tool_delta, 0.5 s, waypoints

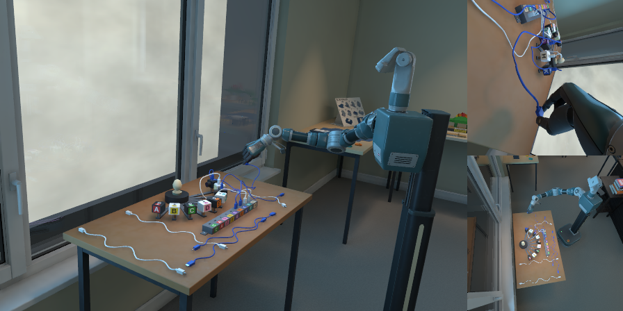R 104 597 2074, -50 79 34, -57 -1 -82, 4, tips 17 32 125, 16 58 126, 7 45 62, -10 43 55, -22 41 51. Base. Camera 714, 2 26 96, 100 -7 0

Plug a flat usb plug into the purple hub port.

R558510546468500457496t501514496i502488496m500500500r500500500l500501500 B500500500
